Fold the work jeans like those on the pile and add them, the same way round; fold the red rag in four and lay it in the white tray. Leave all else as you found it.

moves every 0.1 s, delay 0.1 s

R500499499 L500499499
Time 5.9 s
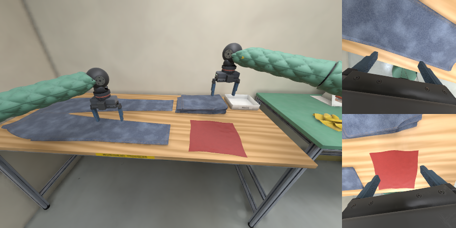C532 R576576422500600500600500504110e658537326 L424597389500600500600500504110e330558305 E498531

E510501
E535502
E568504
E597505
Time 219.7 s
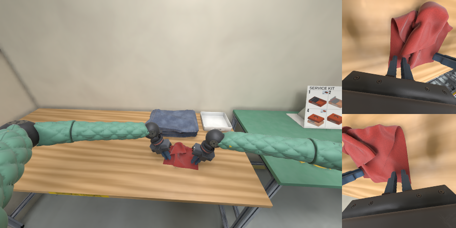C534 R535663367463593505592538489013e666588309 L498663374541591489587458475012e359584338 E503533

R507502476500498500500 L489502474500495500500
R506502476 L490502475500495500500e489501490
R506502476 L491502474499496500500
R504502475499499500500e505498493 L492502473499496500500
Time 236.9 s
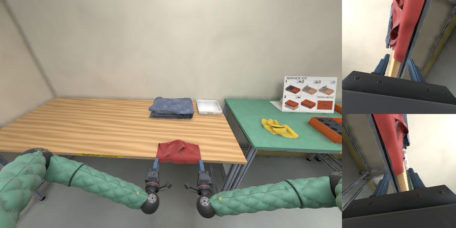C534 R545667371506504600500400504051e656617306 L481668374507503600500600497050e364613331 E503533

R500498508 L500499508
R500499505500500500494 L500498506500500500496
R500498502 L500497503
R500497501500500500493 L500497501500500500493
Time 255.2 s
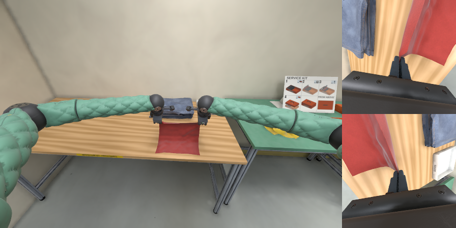C534 R548631418503590544506456590001e653575326 L484631422502590544495544410004e368570346 E503533

R497501488505500500500 L498502487505500500500
R497503483507499500500 L498504483507500499500
R496504481508499499500 L497505481508500499500
R497507480508500499500 L497507480508500500500
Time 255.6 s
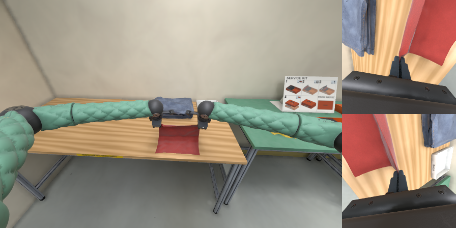C534 R547632413503586551505449586001e655577324 L483633417503586551495551414004e364572344 E503533

R496508480508500499500 L497508480508500500500
R497510480509500500500e504509494 L497510481509500499500
R497511481509500500500e504511494 L498511481509500499500e495512494
R498512481509500500500 L498512481509500500500
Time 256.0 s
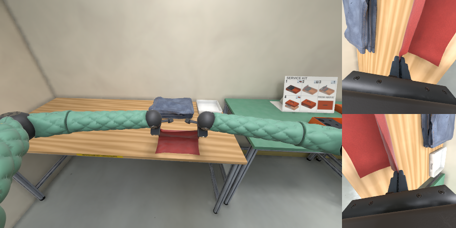C534 R546636405504579561505439579001e658580320 L482637409504579561496561421004e360576340 E503533

R499513482509500499500 L498512482509500500500
R499513483509500499500 L498514483508500500500
R498514484509500499500 L499514483509500499500
R499515485509500500500 L499514485509500499500
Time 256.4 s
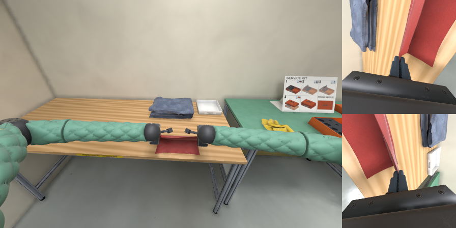C534 R545642398504571571504429571001e660586317 L481642402504571571496571429004e358581338 E503533

R499516485509500500500 L499517485509500500500
R500516486509500499500 L500517486509500500500
R500517487509500499500 L500517486509500499500
R499518487509500499500e498517495 L499517487508500499500e501516496
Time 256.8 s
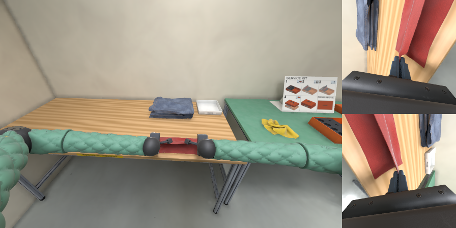C534 R545649393505561579503421561001e661593314 L481649397504561579496579439004e357589335 E503533

R499517488508500500500e497515496 L499517488507500500500
R499515490507500500500 L499515491507500500500
R500513492506500500500 L499513492506500500500
R500510494504500499500 L499509494504500500500
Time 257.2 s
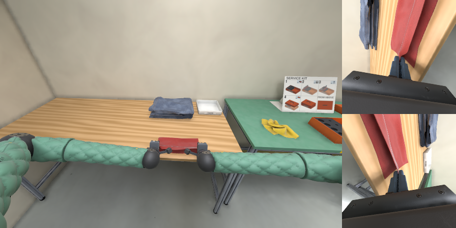C534 R544656389505553585503415553001e661599311 L481657393505553585497585447004e357595333 E503533

R500506496503500499500 L500506496503500500500
hold
hold
hold
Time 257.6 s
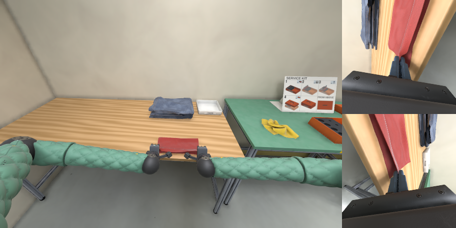C534 R545659388505550586502413550001e660603310 L481659392505550587497587450004e357598332 E503533

hold
R500499499500500500510 L500499499500500500510
R499500499500500500513 L500500499500500500512
R499501499 L499501498
R499501499500500501512
L500500499500501500500
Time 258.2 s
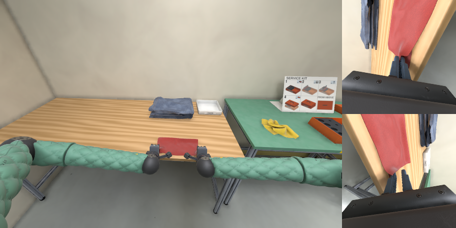C534 R544660388505550586503413550016e660603310 L480660391505550586497587450004e357599332 E503533

R500499498 L500500499
R500498496501501500500 L500498496
R500497492502501500500 L500496492501500499500
R499495490502500500500 L499495489502500499500
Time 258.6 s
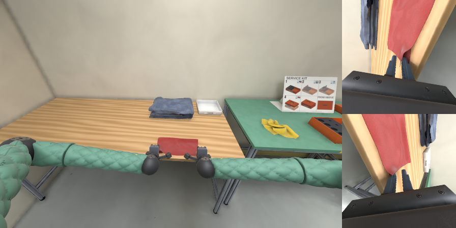C534 R544660387505550587504413549016e660603310 L481660391506550586497587450016e357599331 E503533

R499495488502500500500 L499495488502500500500
R499495489502500500500 L499495488502500500500
R499496490501500500507 L500496491502500500503
R500495494500501501500 L500497493
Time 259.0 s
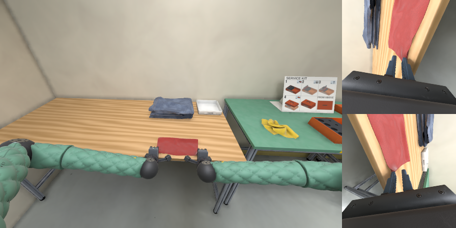C534 R544658383505547588504412547016e661604308 L480658386506548588497588453016e356600330 E503533

R500494497498502502514e499496504 L500498495501500500503e503499503
R499492499496503503500 L500498495502500500500
R498489499494503505507 L501497494503500500503
R497487499492504506500 L502498492503500500500
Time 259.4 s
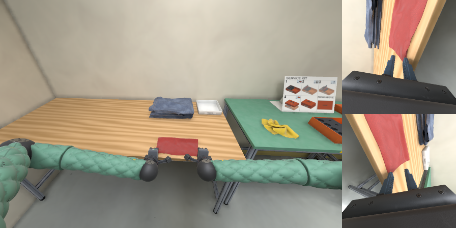C534 R544655382506552585509415551037e661603309 L480657384506545589497589455025e356600330 E503533

R497485499490505507507 L502498490503500500500
R496484500489506509500 L502497489504500500500
R495485500488507510507 L503497488505500499505
R494488500487508511500 L504497488505500499500
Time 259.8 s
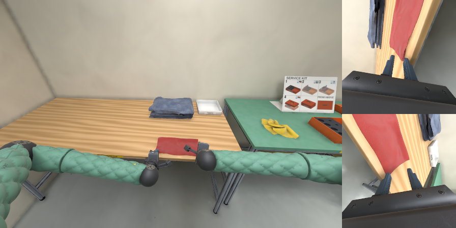C534 R543650382506563577522424561051e661601310 L481657381506541591497591459030e356602330 E503533

R493491500486509511507 L504497488505500500503
R492494501488511510500e490500511 L504497489505500500500
R490496503489513509507e485503515 L504498488505500500503
R489498506490514508500e482507516 L503498489505500499500
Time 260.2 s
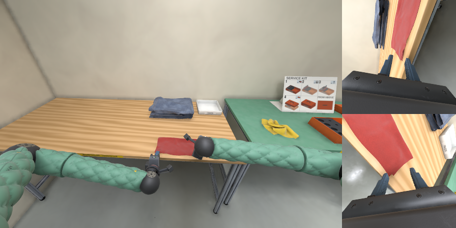C534 R539647382505577564541440569065e658600313 L483657376506535594498594465036e358606330 E503533

R488499508491515509507e481510515 L503499490505500499503
R486498509491515509500 L504498490505501499500
R485498510490514508507 L505499490505502500503
R484498512490515508500 L505500490505502500500e505504502
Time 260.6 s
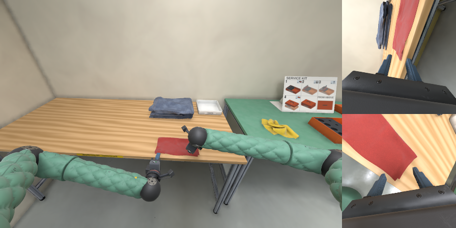C534 R534647386507586551562456565079e652603319 L484656372508528596499596472042e359609329 E503533

R484499512491515509507 L505501490505502499503
R484499513491515509500 L505502490505502499500
R484498513490514509507 L506503491505502499500
R484498511490514508500 L506504491505502499500
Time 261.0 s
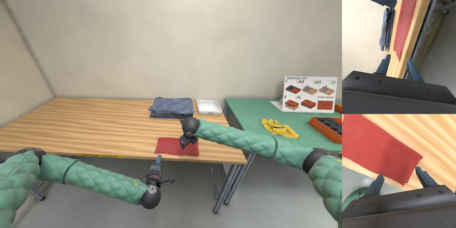C534 R528647392506593538579473555093e643607325 L487657369510522597499598478045e361611329 E503533

R485500510491515508507 L506504491505502500505
R486500509492515507500 L505504492504502500500
R488501509492516505500 L506504492504502499500
R489503508492517504500e477508511 L506505492505502499500
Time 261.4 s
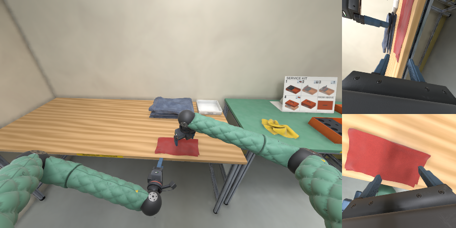C534 R522648396502597524591489539100e634612329 L489659365513515598499599485050e363614328 E503533

R489505508492518503500 L507505492505502499500
R490507508492517503500 L507506493504502500500e507505503
R490508507492516503500 L507506494504502500500e507504503
R492507506493514502500 L506506495504502500500e506504502
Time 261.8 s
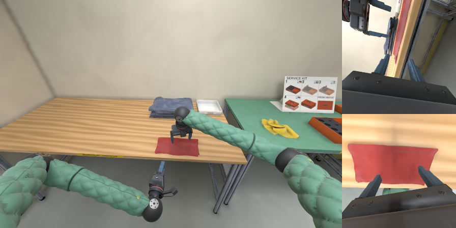C534 R518651400502599512599496517100e626615333 L492662363516509598500600491050e365618328 E503533

R493506505494513502500 L506506494503502500500
R494505504495511502500 L505505495502502500500
R495505503496509502500 L504505496502502500500
R497504502497506501500 L503503498
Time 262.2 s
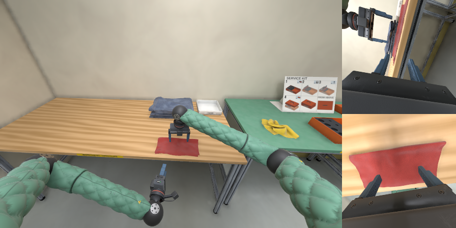C534 R514654402500600503600500499100e620619334 L493665361519505598500600495050e367620328 E503533

R498502501498504500500 L503502498501501500500
R499500500
R500499499500501500500
hold
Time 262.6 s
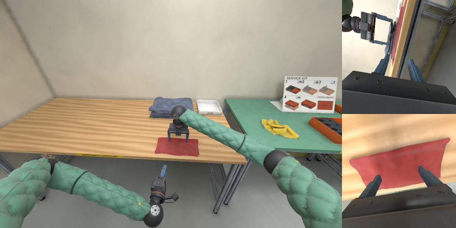C534 R513655403500600500600500494100e617620334 L494666361520504598500600496050e368621328 E503533

hold
hold
hold
L501499499
R502498499
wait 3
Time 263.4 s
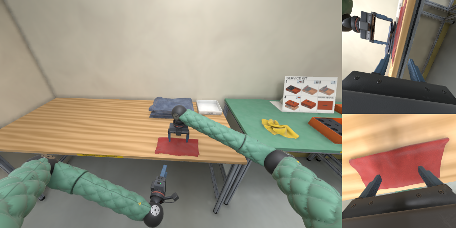C534 R514655403500600500600500494100e618620334 L494666361520504598500600496050e368621328 E503533

R500504498
R499509497
R499513496
R500514495
R500514495500500501500
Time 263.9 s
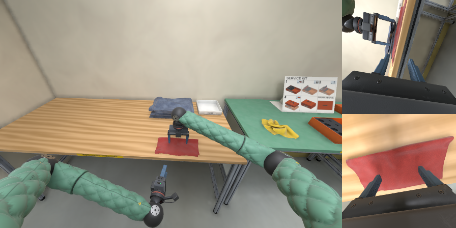C534 R513658402500600500600500494100e618622333 L494666361520504598500600496050e368621328 E503533

R500512496
R500508497
R500505498
R500503499
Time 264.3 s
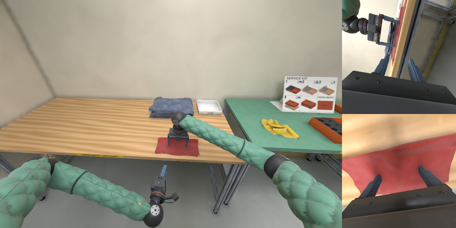C534 R513664401499600500600501494100e618625332 L494666361520504598500600496050e368621328 E503533

R500503499
R501502500500498500500
R501502501500497500500
R501502502500495501500
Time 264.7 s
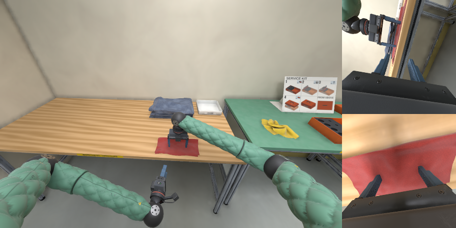C534 R513665401500600500600500495100e618625332 L494666361520504598500600496050e368621329 E503533

R501502502500493501500
R501502503500492500500
R500502504500490500500
R501502505500488501500 L501498499
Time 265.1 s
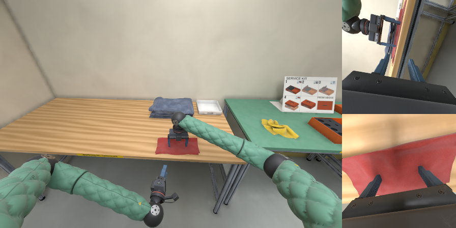C534 R513665402500600500600500503100e617624333 L494667361520504598500600496050e368621329 E503533

R501502505500487501500
R502502506500485500500e498492506
R501502506501485500500
R501502507501484501500
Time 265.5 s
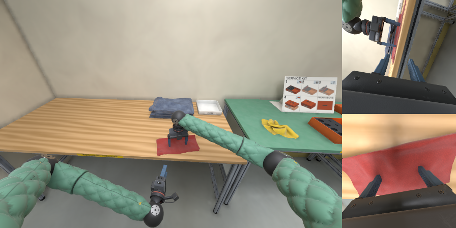C534 R513665405500600500598500521100e617621335 L494666361520504598500600496050e368621329 E503533

R501502506500484501500
R502502507500484500500
R502502507500485500500
R502502508500485500500
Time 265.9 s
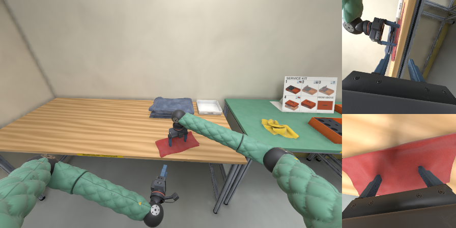C534 R513665408500600500591500542100e617618336 L494666361520504598500600496050e368621329 E503533

R502502507500484500500
R502502506500484500500
R502502504500484500500
R501502503500484501500
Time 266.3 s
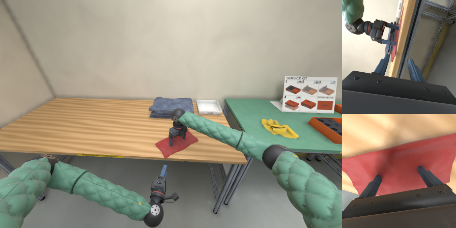C534 R514665411500600500580500560100e617615338 L494666361520504598500600496050e368621329 E503533

R501502502500484501500
R502502501500485500500
R502502500500485500500
R501502500500484500500e498495503
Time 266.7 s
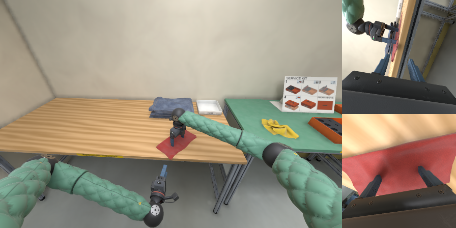C534 R514665412500600500565500576100e617613339 L494666361520504598500600496050e368621329 E503533

R501502500500484500500
R501502500500484500500
R502502499500484500500
R502502498500484500500
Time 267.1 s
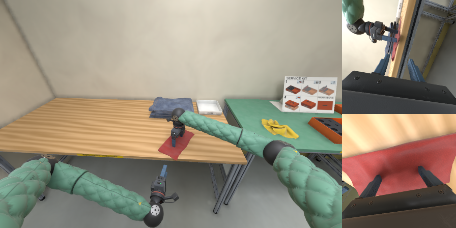C534 R514665413500600500547500588100e617611340 L494666361520504598500600496050e368621329 E503533

R501502497500485500500
R500502496500485500500
R500502494500485500500
R501502494500487500500
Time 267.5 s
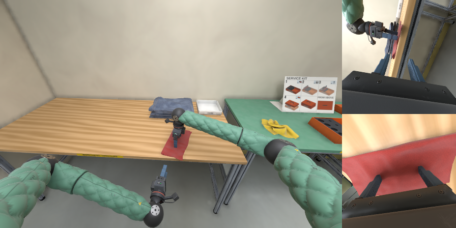C534 R514665412500600500528500596100e618610340 L494666361520504598500600496050e368621329 E503533

R501502494500489500500
R501502494500491500500
R501502495500492500500
R501502495500494500500
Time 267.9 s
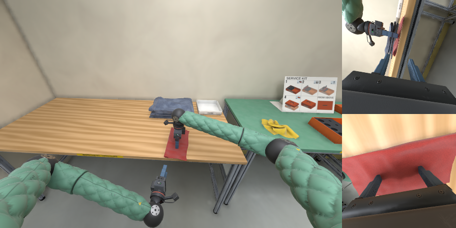C534 R514665410500600500511500599100e619609340 L494666361520504598500600496050e368621329 E503533

R501502496500495500500
hold
R501502498
hold
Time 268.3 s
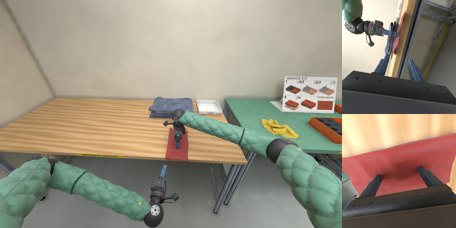C534 R513665410500600500506500600100e619608340 L494666361520504598500600496050e368621329 E503533

hold
R501502496
R501502494
R501502492
R501502491
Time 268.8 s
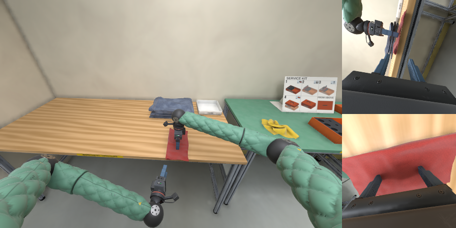C534 R513665408500600500506500600100e620609339 L494666361520504598500600496050e368621328 E503533

R501502491
R500501492500500500495
R501495495e499497502
R501488497500500500490
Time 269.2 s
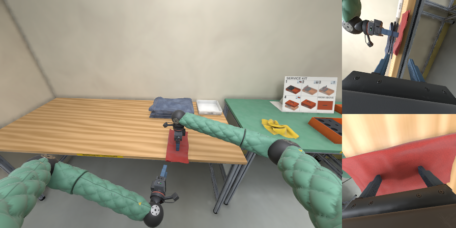C534 R513665406500600500505500600099e621609339 L494666361520504598500600496050e368621328 E503533

R501479499
R500475498501500500496 L501499500
R502478496506500501500
R504484493512499501495
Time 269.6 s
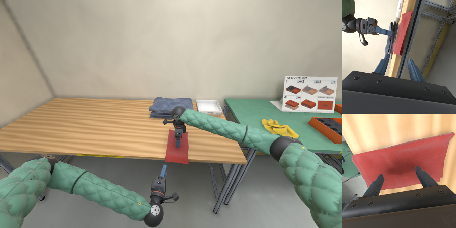C534 R513657405500600501506499600086e622605339 L494666361520504598500600496050e368621328 E503533

R508488485516499502500
R511489478518500502495 L501499500
R514491471519500502500 L501499501501501500500
R513493470519499502495
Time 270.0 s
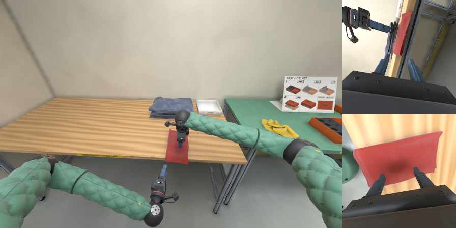C534 R517652399497597524505476597076e631604334 L494666361520504598500600496050e368621328 E503533

R512496472519499501500 L500499500
R510497474519499501496 L500499500
R510499475518499501500
R510500476518498501495e520507479 L500499500
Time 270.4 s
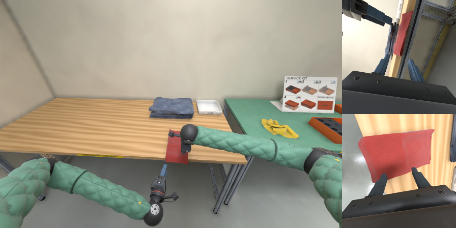C534 R521651388495587550505450587067e643607325 L494666362521503598500600497050e367620329 E503533

R509503476519498501500e518509478 L500499501
R508503476519498501495
R507503476519499501500 L500499500
R505504478519499501495 L500500500
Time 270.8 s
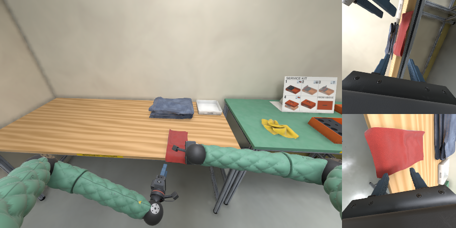C534 R525652378492571570503430571057e651610316 L494666362521503598500600497050e367620329 E503533

R503505478519499500500
R502506479520498500500 L500499501
R501508481520499500500
R501510480520499499500e502520482
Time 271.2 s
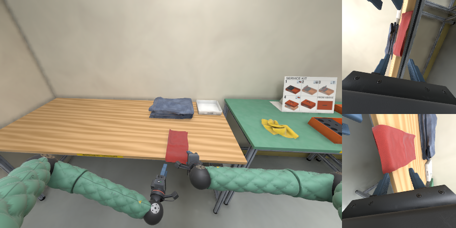C534 R526655370490549587503413549052e655618306 L494667363521503598500600497050e367620329 E503533

R500512482519499499500e499519485 L500499500
R500513485518499499497e499519485
R500515489517500499500e497519487 L499499501
R500514493516500499500e495516490
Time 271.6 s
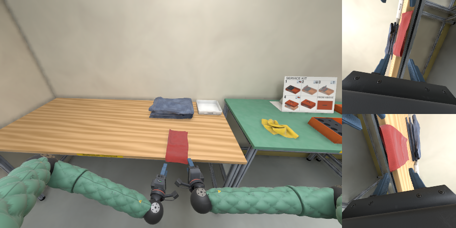C534 R526660364490525596501403525052e655626299 L494666364521503598500600497050e367620329 E503533

R499513495514500500500e495513493 L500499500500501500500
R500513495511500500500
R500510497508500500500
R500508498506500499500
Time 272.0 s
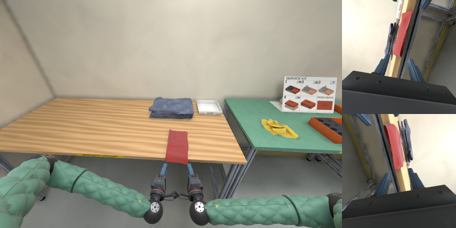C534 R527666362490507599501400508049e654633295 L494667364522503598500600497050e367620329 E503533

hold
hold
hold
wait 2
R499499500
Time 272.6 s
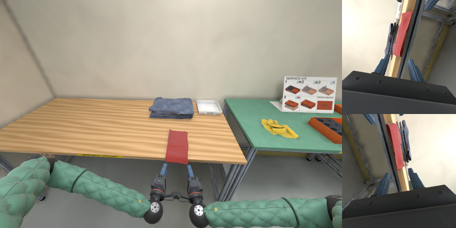C534 R527668362490504599500400504049e653634294 L494667364522503598500600497050e367620329 E503533

hold
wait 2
R498497501 L499499502
R496496504 L499500505
R496497508 L500500509e503497504
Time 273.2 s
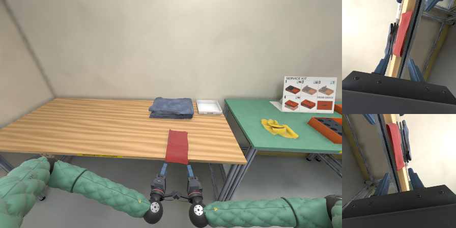C534 R526667362490504599500400504049e652635295 L494667365522503598500600497050e367620329 E503533

R497498512 L502499511e504496506
R498498514 L503497514e506495507
R498498515 L503497515
R499497515 L503497515
